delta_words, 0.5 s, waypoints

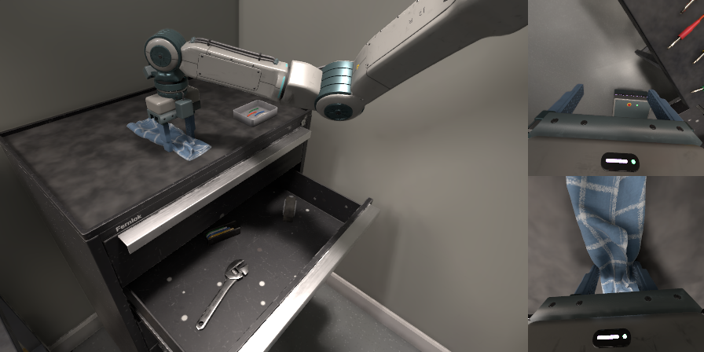R -185 394 632, 0 100 -1, 63 0 78, 57. L -280 373 -147, 0 100 0, -7 0 100, 110. Camera 715, 3 61 79, 100 -5 0

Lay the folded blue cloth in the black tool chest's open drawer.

R right 0 tipaway 0 close 23 L right 0 tipaway 0
